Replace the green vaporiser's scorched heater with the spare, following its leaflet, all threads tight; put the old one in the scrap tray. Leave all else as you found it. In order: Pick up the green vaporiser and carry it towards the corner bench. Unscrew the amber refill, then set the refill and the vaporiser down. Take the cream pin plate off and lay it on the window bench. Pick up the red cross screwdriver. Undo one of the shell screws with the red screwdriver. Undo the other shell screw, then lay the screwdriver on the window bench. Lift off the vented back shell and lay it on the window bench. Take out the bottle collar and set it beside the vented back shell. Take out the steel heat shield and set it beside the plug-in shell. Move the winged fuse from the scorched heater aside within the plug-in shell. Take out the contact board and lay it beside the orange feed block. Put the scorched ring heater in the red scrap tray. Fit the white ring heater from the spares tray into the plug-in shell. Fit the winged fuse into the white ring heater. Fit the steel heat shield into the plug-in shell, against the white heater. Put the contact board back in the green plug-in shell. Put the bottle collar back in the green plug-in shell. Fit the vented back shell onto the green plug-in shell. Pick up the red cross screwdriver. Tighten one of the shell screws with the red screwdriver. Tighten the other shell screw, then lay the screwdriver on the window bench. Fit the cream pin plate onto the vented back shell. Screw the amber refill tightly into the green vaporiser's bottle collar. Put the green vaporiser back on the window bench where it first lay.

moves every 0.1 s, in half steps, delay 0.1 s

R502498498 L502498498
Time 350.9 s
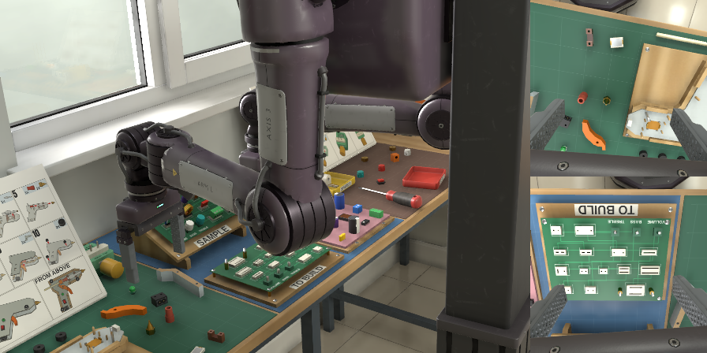C521 R493647586500600500446500416110e574592545 L445644525500600500446500416110e504592456

B500500498
B500501492
B501502483
B502502474
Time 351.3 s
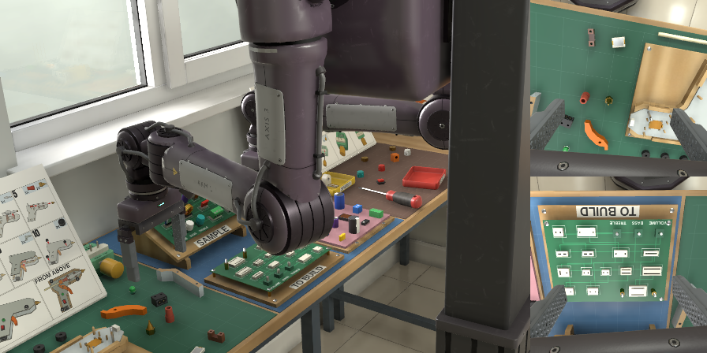C521 R495647587500600500444500417110e575592545 L446644527500600500444500417110e502592457

R500500500 B502503466
L500500500 B502504459
B502504452
B503504445
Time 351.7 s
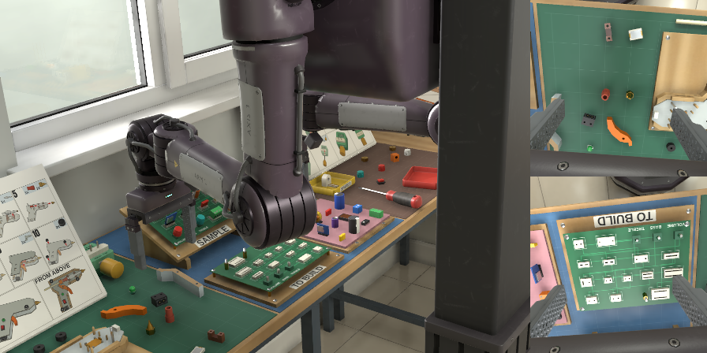C521 R505647593500600500434500425110e579592541 L449644539500600500434500425110e497592462

B503505439
B504506434
B504507429
B504507425
